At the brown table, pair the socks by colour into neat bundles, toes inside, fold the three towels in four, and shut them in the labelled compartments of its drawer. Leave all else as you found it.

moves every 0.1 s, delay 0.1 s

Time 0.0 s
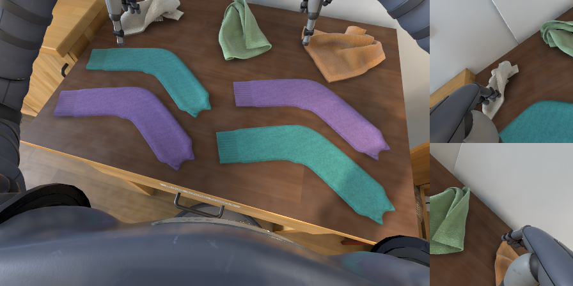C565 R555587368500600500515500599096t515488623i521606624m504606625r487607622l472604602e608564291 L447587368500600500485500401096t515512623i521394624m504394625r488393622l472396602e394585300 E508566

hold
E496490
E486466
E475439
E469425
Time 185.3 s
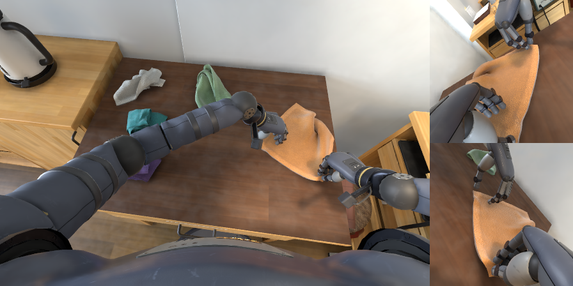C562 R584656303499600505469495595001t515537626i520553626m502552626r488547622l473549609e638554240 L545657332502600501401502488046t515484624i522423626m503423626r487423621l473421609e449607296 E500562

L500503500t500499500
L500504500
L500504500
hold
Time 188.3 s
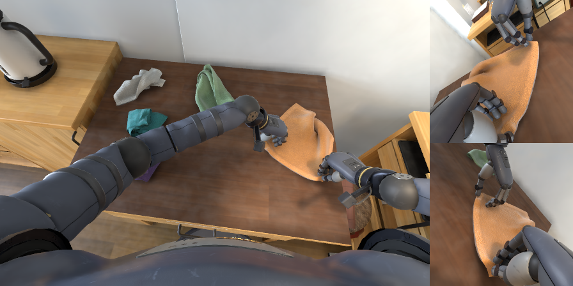C562 R584656303499600505469495595001t515537626i520553626m502552626r488547622l473549609e638555240 L547661333502600501401502488029t514477625i521433625m504434625r487435621l472434609e452607296 E500562

L503503500t501494500i500506500m500505500r500505500l500504500
L503504500t500494500i500505500m500505500r500505500l500504500
L504504500t500493500i500505500m500505500r500505500l500504500
L503504500t500493500i500506500m500505500r500505500l500505500
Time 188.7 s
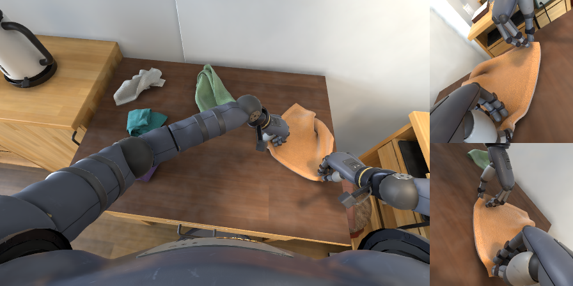C562 R584656303499600505469495595001t515537626i520553626m502552626r488547622l473549609e638555240 L549661333502600501401502488017t514472625i521439626m504440625r487441622l472440609e454607296 E500562

L503504501t501492499i500505500m500505500r500505500l500505500
L503504501t501492499i500506500m500505500r501505500l500505500
L503503501t501493499i500506500m500505500r501505500l500505500
L502503500t501494500i500506500m500505500r500505500l500505500
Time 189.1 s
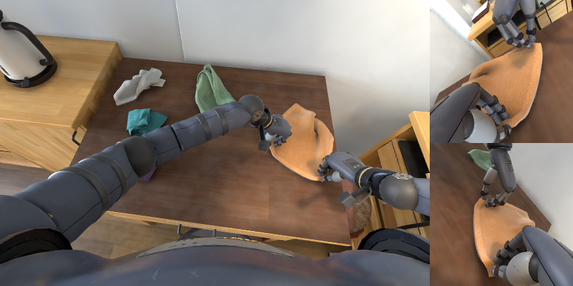C562 R584656303499600505469495595001t515537626i520553626m502552626r488547622l473549609e638555240 L550661333502600501401502488004t514465625i521446626m504446625r488448622l472446609e455606296 E500562

Lt501498499i500507498m500505500r500505500
L500504500m500506500l501502500
Lt502485495i499508497m500503498
Lt503471490i498513495m500504496
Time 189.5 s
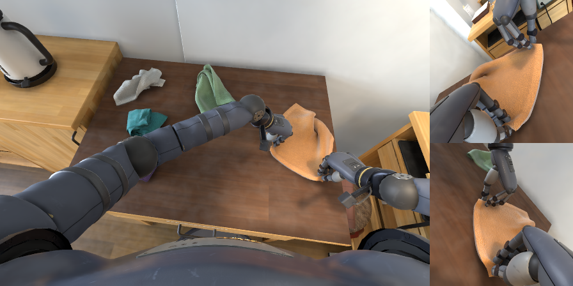C562 R584656303499600505469495595001t515537626i520553626m502552626r488547622l473549609e638555240 L551661333502600501401502488002t514468625i521451625m504451626r488453622l472450609e456606296 E500562

Lt505460482i498518491m501507494
Li499520491m501508495
Lt506463482
L500504500
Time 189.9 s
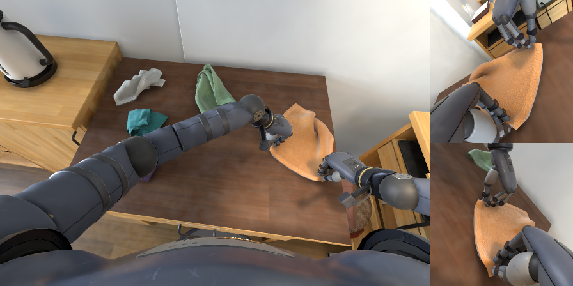C562 R584656303499600505469495595001t515537626i520553626m502552626r488547622l473549609e638555240 L551661333502600501401502488000t514464625i521449626m505449625r488453622l473451609e456606296 E500562

hold
hold
R501497502499501500500 L499498500
R502494503 L499492501e496493507
R502489504498502499500 L499484502500500501500e494486513
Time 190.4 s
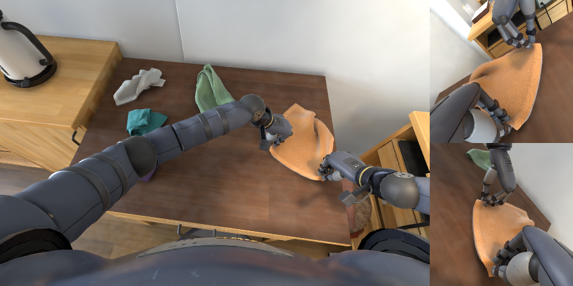C562 R584655303499600504470496595001t515537626i520553626m502552626r488547622l473549609e638554240 L551660333502600500401502488000t514464625i521449626m505449625r488453622l473451609e456606296 E500562

R502485506497502499500 L498477502500499501500e493483516
R502484507 L497475501499499501500e492482517
R503483507498501500500 L497475501499499501500e492481517
R503482507 L498475501499498500500e492481515
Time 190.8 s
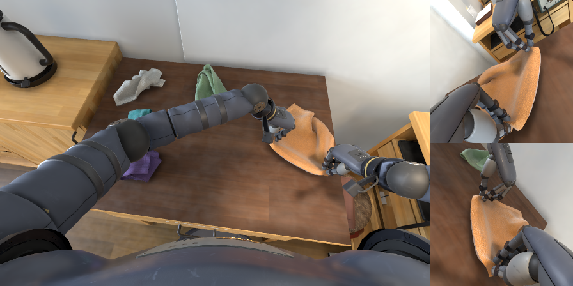C562 R585649306500600501472499596001t515537626i520553626m502552626r488547622l473549609e638551239 L550650334500600500401500487000t514464625i521449626m505449625r488453622l473451609e453599302 E500562

R502481508499499500500 L497475501500497500500e492485511
R502479510500498499500 L496476500500496500500e493490507
R501478511500496500500 L496477499500494500500
R502479511500495500500 L495477500500492500500
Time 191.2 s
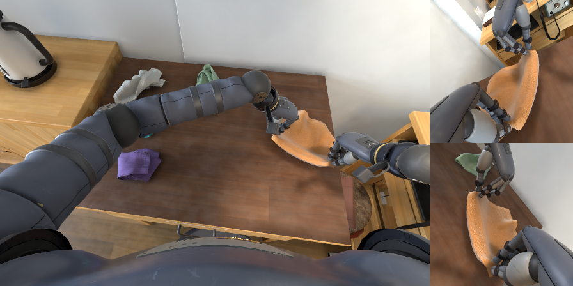C562 R586640310500600500471500596001t515537626i520553626m502552626r488547622l473549609e638547237 L548640334500600500402500481000t514464625i521449626m505449625r488453622l473451609e449593307 E500562

R502479511500494500500 L495478499500492500500
R502478511500493500500 L495479499500491500500
R502478511500493500500e500497496 L495479499499490500500
R501478510500493500500 L495479499499491501500
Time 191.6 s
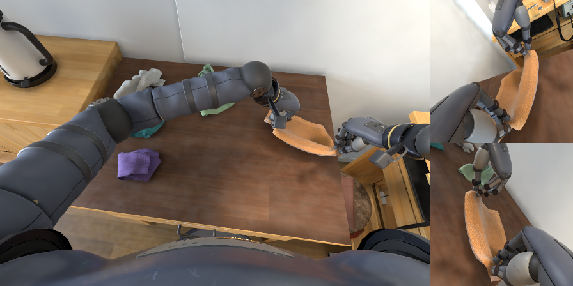C562 R587629315500600500460500592001t515537626i520553626m502552626r488547622l473549609e638543235 L546629334501600500406500466000t514464625i521450626m505449625r488453622l473451609e445590309 E500562

R500477509500493500500 L495479498500492501500
R500477507500493500500 L495478498500492500500
R500476506500494500500 L495476498500492500500
R499476505500495500500 L496476497500493500500
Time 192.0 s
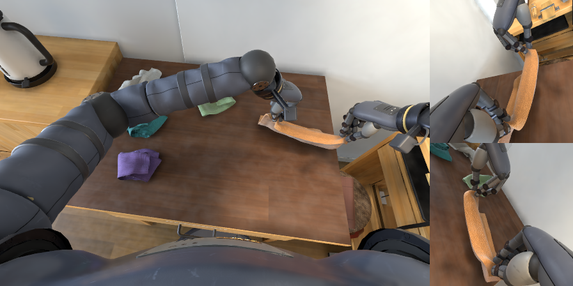C562 R587620319500600500452500588001t516537626i520553626m502552626r488547622l473549609e638542235 L544620333500600499410500456000t514464625i521450626m505449625r488453622l473451609e444588310 E500562

R499476504500495500500 L496476496500494500500
R499476503500495500500 L496476496500494500500
R499476503500495500500 L496476495500494501500
R499477503499496500500 L496477494500495501500
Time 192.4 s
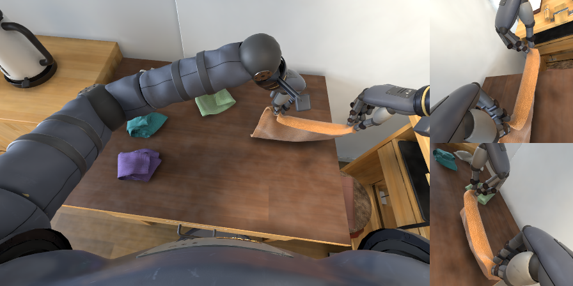C562 R587609321500600500445500584001t516537626i520553626m502552626r488547622l473549609e637540233 L542609331500600500415500447000t513464625i521450626m505449625r488453622l473451609e444585312 E500562

R498477503499496500500 L497477494500496500500
R498479502500496500500 L497479494500496500500e501488505
R498482501500497500500 L497482495500496500500
R498487500500498500500 L498486496
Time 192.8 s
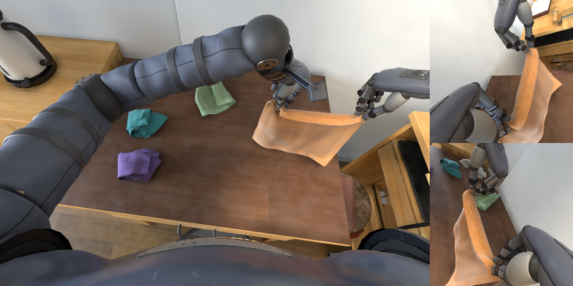C562 R586598322500600500440500580001t516537626i520553626m502552626r488547622l473549609e637540233 L541599329500600500420500441000t513464625i521450626m505449625r488453622l473451609e445579315 E500562

R499491500 L499491497500499500500
R500495500 L499495498
hold
hold
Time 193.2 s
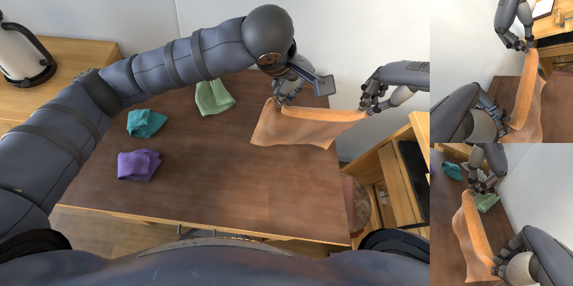C562 R586596322500600500439500580001t516537626i520553626m502552626r488547622l473549609e637540233 L540596328500600500420500440000t513464625i521450626m505449625r488453622l473451609e445578315 E500562

hold
hold
hold
hold
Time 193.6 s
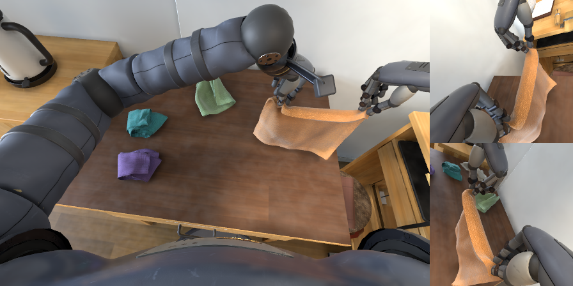C562 R586596322500600500440500580001t516537626i520553626m502552626r488547622l473549609e637540233 L540596328500600500420500440000t513464625i521450626m505449625r488453622l473451609e445578315 E500562

hold
hold
hold
hold
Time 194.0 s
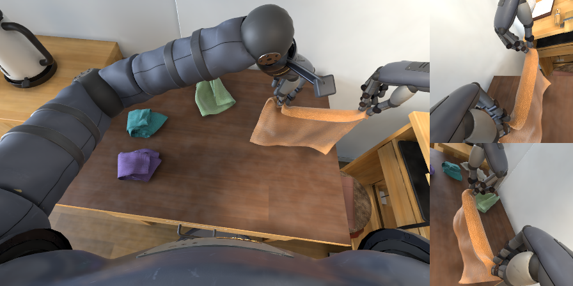C562 R586596322500600500440500580001t516537626i520553626m502552626r488547622l473549609e637540233 L540596328500600500420500440000t513464625i521450626m505449625r488453622l473451609e445578315 E500562

hold
hold
hold
hold
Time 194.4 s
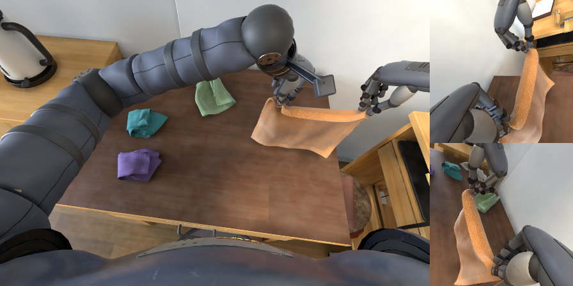C562 R586596322500600500440500580001t516537626i520553626m502552626r488547622l473549609e637540233 L540596328500600500420500440000t513464625i521450626m505449625r488453622l473451609e445578315 E500562

hold
hold
hold
hold
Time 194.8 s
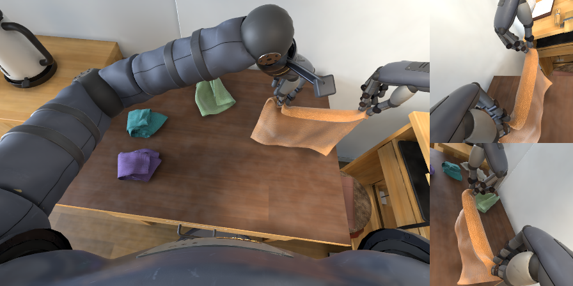C562 R586596322500600500440500580001t516537626i520553626m502552626r488547622l473549609e637540233 L540596328500600500420500440000t513464625i521450626m505449625r488453622l473451609e445578315 E500562

hold
hold
hold
hold
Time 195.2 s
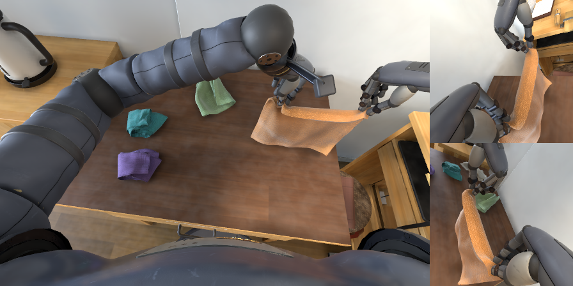C562 R586596322500600500440500580001t516537626i520553626m502552626r488547622l473549609e637540233 L540596328500600500420500440000t513464625i521450626m505449625r488453622l473451609e445578315 E500562

hold
hold
hold
hold
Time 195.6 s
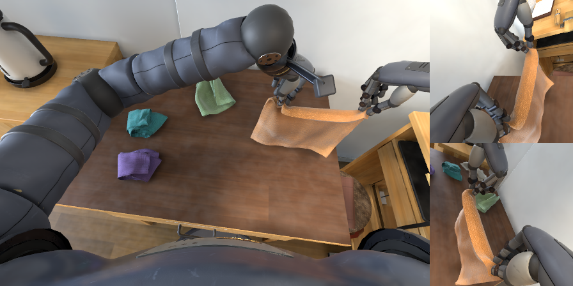C562 R586596322500600500440500580001t516537626i520553626m502552626r488547622l473549609e637540233 L540596328500600500420500440000t513464625i521450626m505449625r488453622l473451609e445578315 E500562

hold
hold
hold
hold
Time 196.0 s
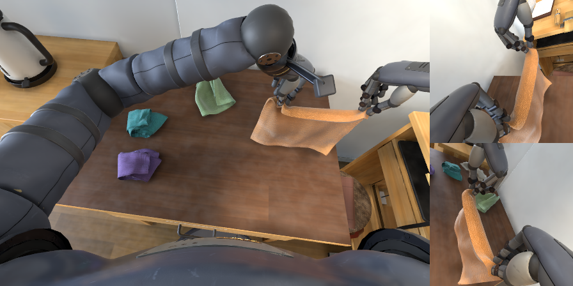C562 R586596322500600500440500580001t516537626i520553626m502552626r488547622l473549609e637540233 L540596328500600500420500440000t513464625i521450626m505449625r488453622l473451609e445578315 E500562

hold
hold
hold
hold
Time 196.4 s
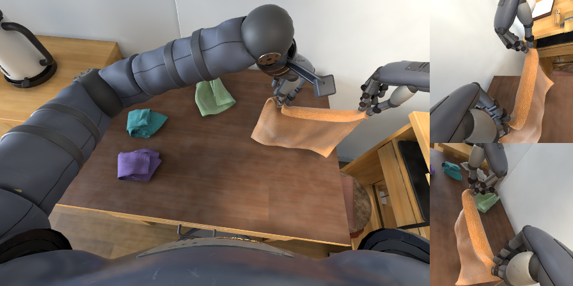C562 R586596322500600500440500580001t516537626i520553626m502552626r488547622l473549609e637540233 L540596328500600500420500440000t513464625i521450626m505449625r488453622l473451609e445578315 E500562

hold
hold
hold
hold
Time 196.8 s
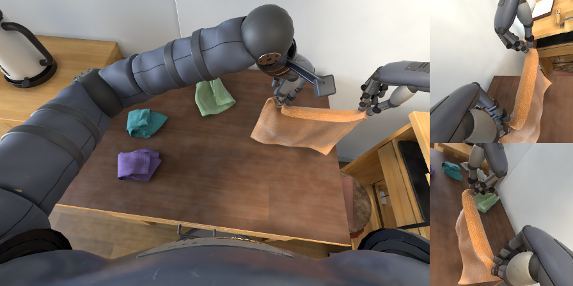C562 R586596322500600500440500580001t516537626i520553626m502552626r488547622l473549609e637540233 L540596328500600500420500440000t513464625i521450626m505449625r488453622l473451609e445578315 E500562

hold
B499500500
B491500500
B476500500
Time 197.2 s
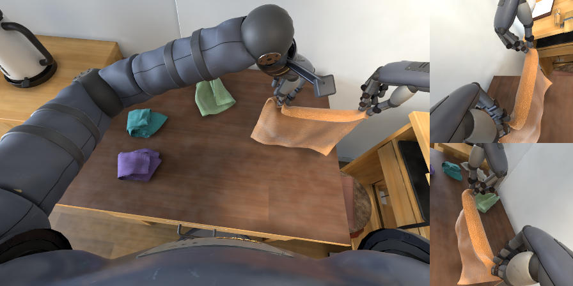C562 R586596321500600500440500580001t516537626i520553626m502552626r488547622l473549609e637540233 L540596328500600500420500440000t513464625i521450626m505449625r488453622l473451609e445578315 E500562

B461500500
B452500500
B451500500
B456500500
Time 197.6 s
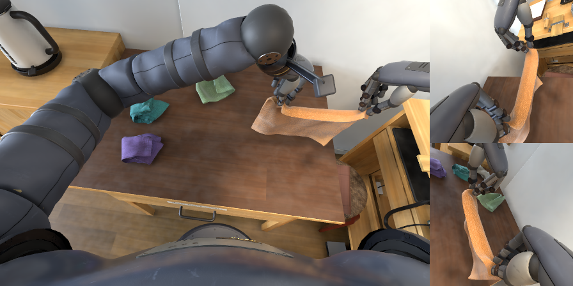C562 R586596322500600500440500580001t516537626i520553626m502552626r488547622l473549609e637541236 L540596328500600500420500440000t513464625i521450626m505449625r488453622l473451609e445578318 E500562

B468500500
B484500500
hold
hold
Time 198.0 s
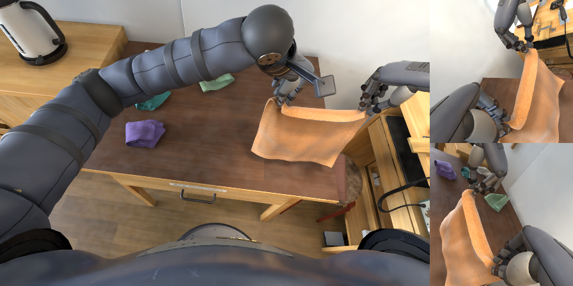C562 R586596322500600500440500580001t516537626i520553626m502552626r488547622l473549609e637540234 L540596328500600500420500440000t513464625i521450626m505449625r488453622l473451609e445578316 E500562

hold
hold
hold
hold
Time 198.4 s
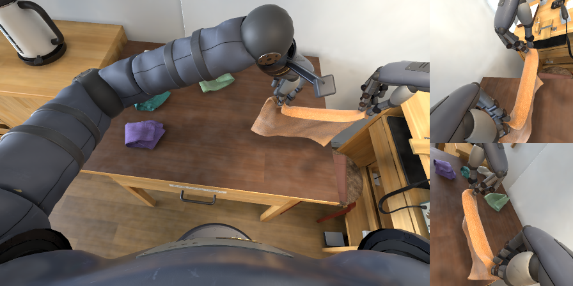C562 R586596322500600500440500580001t516537626i520553626m502552626r488547622l473549609e637540233 L540596328500600500420500440000t513464625i521450626m505449625r488453622l473451609e445578315 E500562

hold
hold
hold
hold
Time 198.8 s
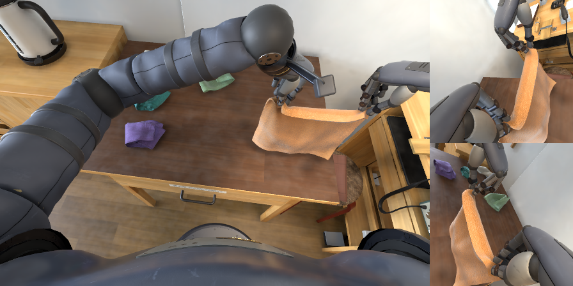C562 R586596321500600500440500580001t516537626i520553626m502552626r488547622l473549609e637540233 L540596328500600500420500440000t513464625i521450626m505449625r488453622l473451609e445578315 E500562

hold
R499501496 L499501496
R498503493 L499503493
R498504488 L498505488
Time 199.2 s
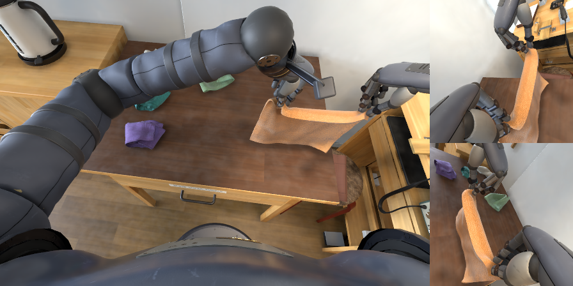C562 R586596320500600500440500580001t516537626i520553626m502552626r488547622l473549609e637540232 L540597327500600500420500440000t513464625i521450626m505449625r488453622l473451609e445578315 E500562

R498505485 L497506485
R497508484 L497507484
R497509485 L497508484
R498511487 L498511487
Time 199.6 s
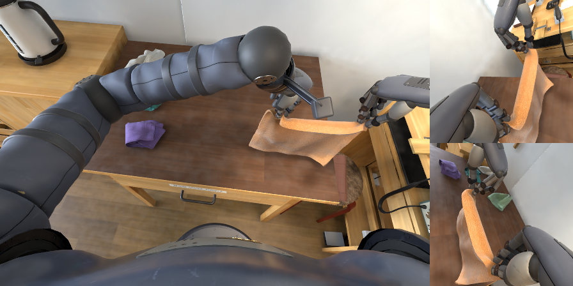C562 R585599314500600500440500580001t516537626i520553626m502552626r488547622l473549609e636535228 L539600320500600500420500440000t513464625i521450626m505449625r488453622l473451609e445580314 E500562

R498514490 L498513491500499500500
R499515496 L499515497
R500515503 L500516503
R501514509 L501514509
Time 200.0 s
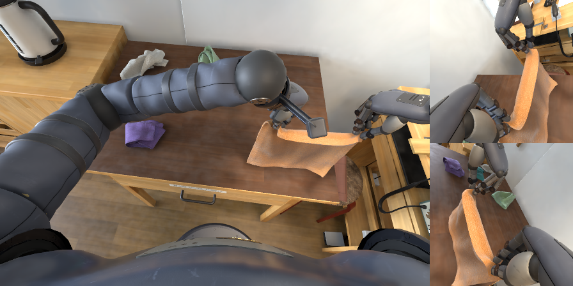C562 R584605311500600500440500580001t516537626i520553626m502552626r488547622l473549609e636533226 L539606317500600500421500439000t513464625i521450626m505449625r488453622l473451609e444584313 E500562

R502513512 L502513512
R501512513 L502512513
R502511514 L501510513
R502510514 L501510514
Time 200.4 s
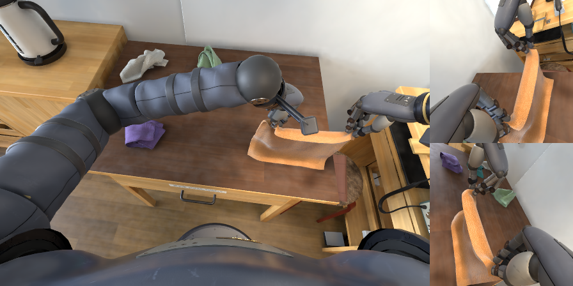C562 R585611316500600500439500580001t516537626i520553626m502552626r488547622l473549609e637538231 L539611322500600500421500439000t513464625i521450626m505449625r488453622l473451609e442586311 E500562

R501509514 L502510514
R501509515 L502509515
R502508516 L502508515
R502508515 L502508515
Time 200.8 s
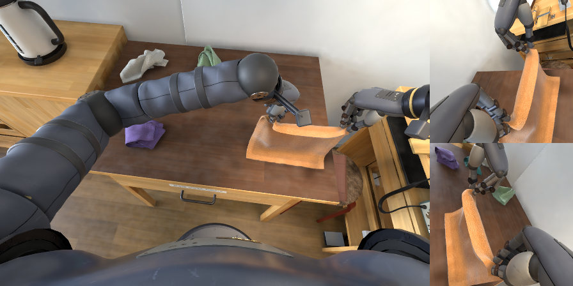C562 R586616323500600500439500580001t516537626i520553626m502552626r488547622l473549609e638545237 L540616329500600500421500439000t513464625i521450626m505449625r488453622l473451609e442587311 E500562

R502508515 L501508515
R502508515 L501508515
R502508515 L502508515
R502509515 L502509515
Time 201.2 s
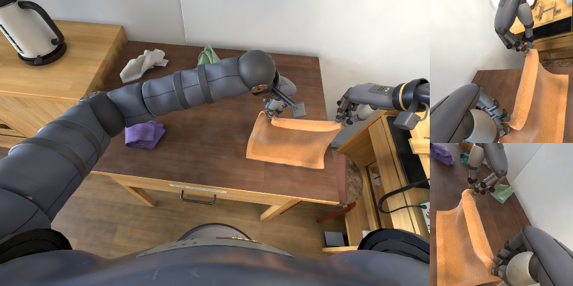C562 R587619330500600500440500580001t516537626i520553626m502552626r488547622l473549609e638552243 L541619336500600500421500439000t513464625i521450626m505449625r488453622l473451609e443588311 E500562

R502509515 L502509515
R501509514 L501510514
R501510514 L501510514
R502510514 L501510514e505497502
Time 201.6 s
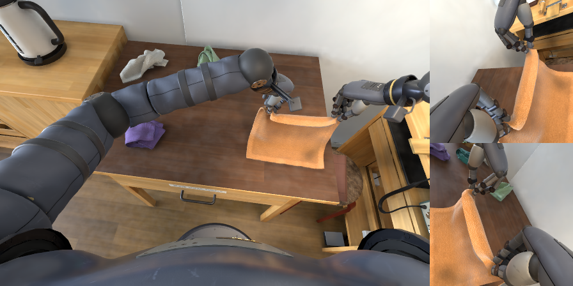C562 R588624336500600500440500580001t516537626i520553626m502552626r488547622l473549609e637558248 L542624342500600500421500439000t513464625i521450626m505449625r488453622l473451609e445588310 E500562

R502510514 L502510514
R502511514 L502510514
R501511514 L501511513
R501510513501500500500 L501511514
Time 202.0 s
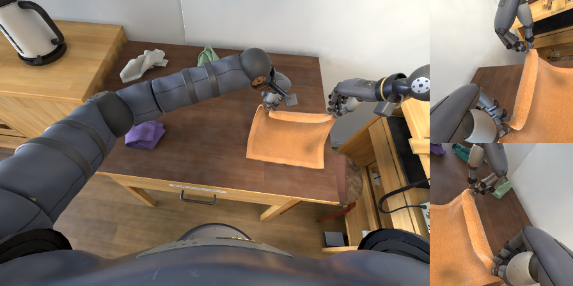C562 R589629343500600500440500580001t516537626i520553626m502552626r488547622l473549609e635564253 L543629349500600500421500439000t513464625i521450626m505449625r488453622l473451609e447588311 E500562

R502511513 L502511514
R502511513 L502510513
R502511513 L501510513
R501510511 L501510512e506497501
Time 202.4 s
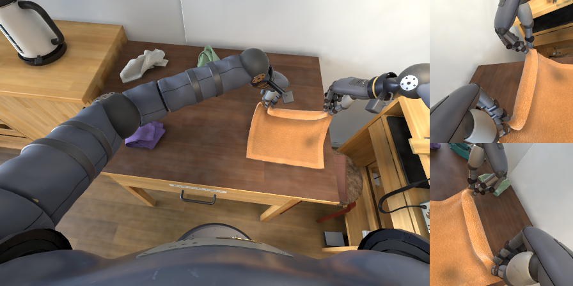C562 R589633349500600500439500580001t516537626i520553626m502552626r488547622l473549609e633569257 L544633355500600500421500439000t513464625i521450626m505449625r488453622l473451609e450588310 E500562

R500509510 L501509509e505494503
R501506507 L501506507e504494503
R501504505 L500504505e503495503
L500502502
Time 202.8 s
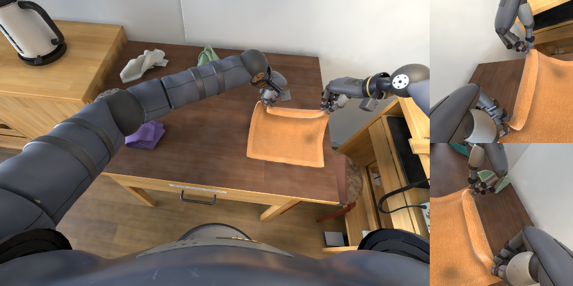C562 R590637353500600500439500580001t516537626i520553626m502552626r488547622l473549609e631573261 L544637359500600500421500439000t513464625i521450626m505449625r488453622l473451609e452586311 E500562

hold
hold
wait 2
R500500497 L499500498
R499500493 L499500495e496496502
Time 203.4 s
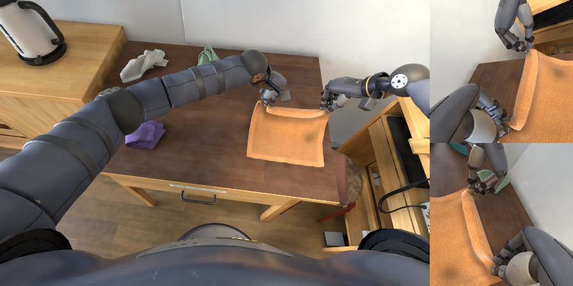C562 R590637353500600501439500580001t516537626i520553626m502552626r488547622l473549609e630573262 L544638359500600500421500439000t513464625i521450626m505449625r488453622l473451609e452586311 E500562

R498501488 L498501491500501500500
R497502485500501500500 L498501488
R497502485 L498503486
R497502486 L498503487500501500500
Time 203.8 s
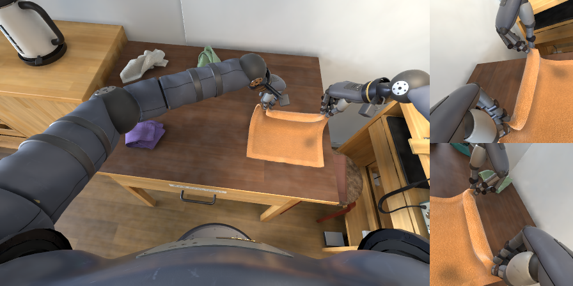C562 R589638349500600501440500580001t516537626i520553626m502552626r488547622l473549609e632571258 L544638356500600500420500440000t513464625i521450626m505449625r488453622l473451609e450586311 E500562

R498503485 L498503487
R498503485 L498503487
R498504485499501500500 L498504487
R497505486 L497505487
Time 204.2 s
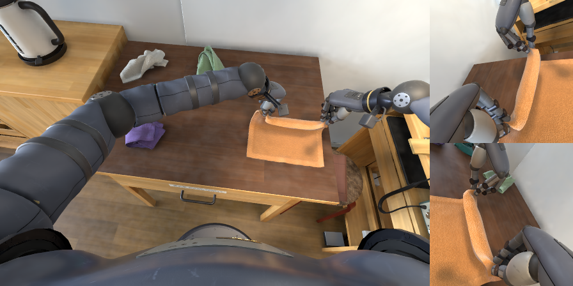C562 R588640342500600501440500580001t516537626i520553626m502552626r488547622l473549609e634568254 L543640350500600500420500441000t513464625i521450626m505449625r488453622l473451609e447588310 E500562

R497506486 L497506486
R498507486 L498506486
R498507487 L498507487
R498507487 L498508487
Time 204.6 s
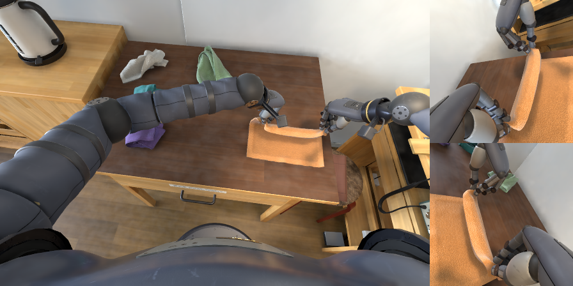C562 R587642336500600500441500581001t516537626i520553626m502552626r488547622l473549609e635566251 L542642344501600500420500441000t513464625i521450626m505449625r488453622l473451609e444591309 E500562

R498508488 L498509487
R498509488 L498509488e497504498
R498509488 L498509488
R498510488 L498509489
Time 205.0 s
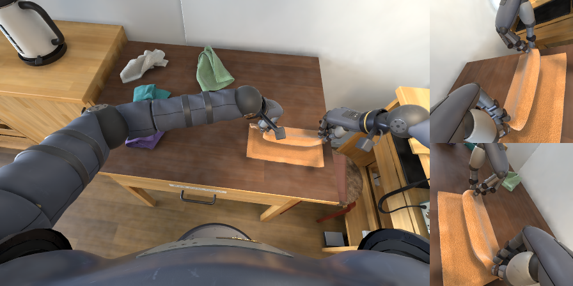C562 R586646331500600500441500581001t516537626i520553626m502552626r488547622l473549609e636565248 L541646338500600500420500441000t513464625i521450626m505449625r488453622l473451609e442594307 E500562

R498511489 L499510489
R499511490 L498511490
R499510492 L498511491
R498509493 L499509493
